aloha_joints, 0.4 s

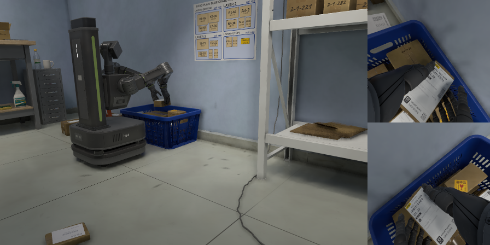R joints 110 10 -121 77 -73 42 -39, 614 76 357, 13 83 -55, 42 -55 -72, 23, tips 58 74 72, 26 105 95, 5 113 100, -18 106 95, -39 91 82. L joints 116 32 -125 98 -91 43 -17, 605 79 355, 38 -75 -54, -24 -64 73, 24, tips 57 -73 72, 27 -107 94, 5 -113 99, -17 -106 96, -38 -89 82. Torso joints 57. Base. Camera -1010 -1697 673, 71 67 -22, 68 -73 -3
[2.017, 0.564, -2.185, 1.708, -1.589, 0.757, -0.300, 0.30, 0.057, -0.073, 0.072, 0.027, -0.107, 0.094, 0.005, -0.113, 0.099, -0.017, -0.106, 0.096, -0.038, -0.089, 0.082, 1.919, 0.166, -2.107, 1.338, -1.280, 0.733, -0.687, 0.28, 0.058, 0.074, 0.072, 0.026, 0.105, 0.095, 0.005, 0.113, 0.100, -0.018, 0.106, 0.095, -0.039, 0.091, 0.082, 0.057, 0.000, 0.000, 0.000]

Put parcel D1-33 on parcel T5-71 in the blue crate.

[1.870, 0.584, -2.172, 1.584, -1.524, 0.646, -0.614, 0.11, 0.057, -0.073, 0.072, 0.025, -0.100, 0.098, 0.004, -0.108, 0.102, -0.018, -0.102, 0.097, -0.038, -0.089, 0.083, 1.789, 0.090, -2.094, 1.252, -1.496, 0.716, -0.408, 0.28, 0.058, 0.073, 0.072, 0.026, 0.105, 0.095, 0.005, 0.112, 0.101, -0.015, 0.100, 0.099, -0.037, 0.086, 0.085, 0.058, 0.000, 0.000, 0.000]
